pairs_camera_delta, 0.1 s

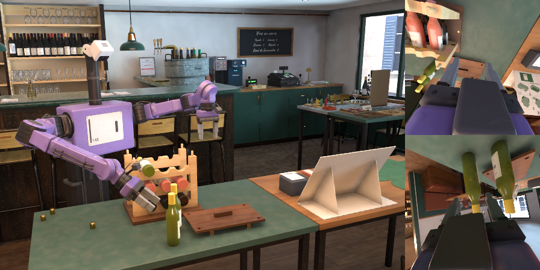R -182 254 1377, 79 61 2, 15 -22 96, 60. L 26 5 1715, 2 98 22, 93 -10 35, 61. Base. Camera 1507, -2 -98 -22

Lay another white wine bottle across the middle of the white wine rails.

R: position x=+7 y=+6 z=+1 rotation rx=+0.0 ry=+0.0 rz=+0.0 grip=+20 | L: position x=+0 y=+0 z=+0 | base forward=+0 left=+0 turn_left=+0.0
